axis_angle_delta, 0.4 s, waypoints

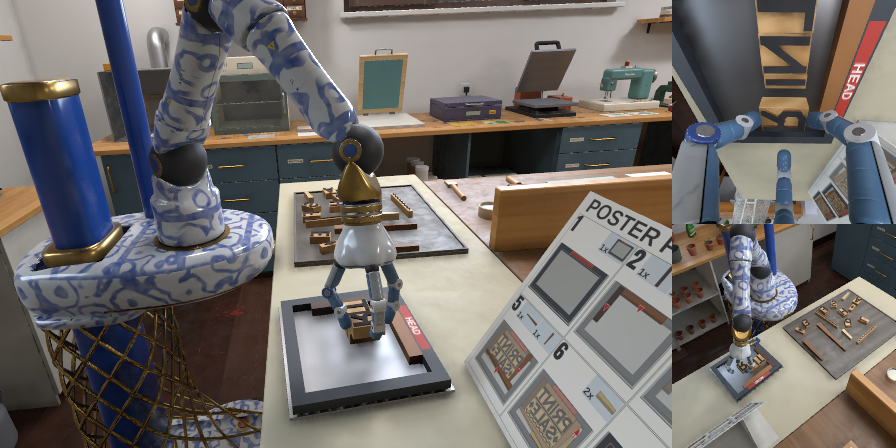R 388 -360 73, 1 -26 -97, 90 -41 12, 54, tips 0 -37 146, 31 18 146, -29 17 145. Base. Camera 298 -879 452, 8 92 -39, 99 -11 -4

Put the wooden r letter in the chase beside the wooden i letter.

position: -0.1 -0.1 -0.4; rotation: -0.72 0.68 -0.16 0.2; gripper: 5.1; thumb: 0.0 0.2 0.0; index: -0.2 -0.3 -0.1; middle: 0.0 0.0 0.0
